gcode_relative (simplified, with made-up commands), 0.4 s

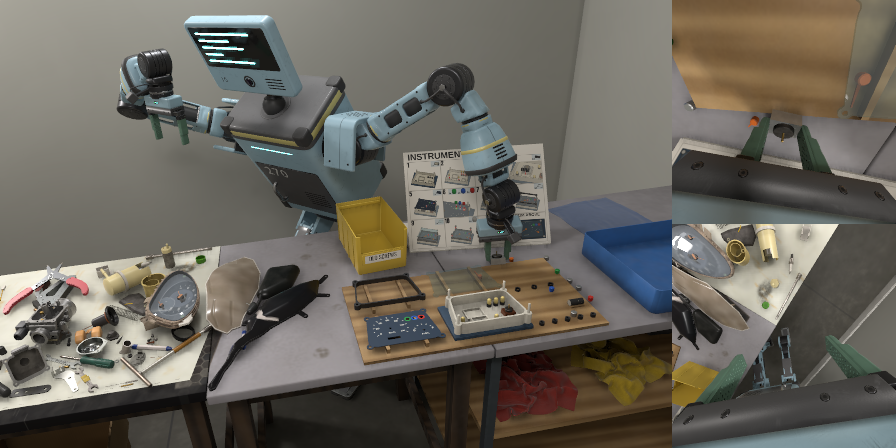R 393 -179 376, 0 0 -100, 0 -100 0, 110. L 13 665 30, -21 -5 -98, 54 -84 -7, 39. Base. Camera 1243 1065 792, -70 -55 -46, -59 81 -7

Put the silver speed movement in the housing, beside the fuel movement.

T2 G91 G1 X1.3 Y0.2 Z5.2 A0.0 B0.0 C0.0 S29.0
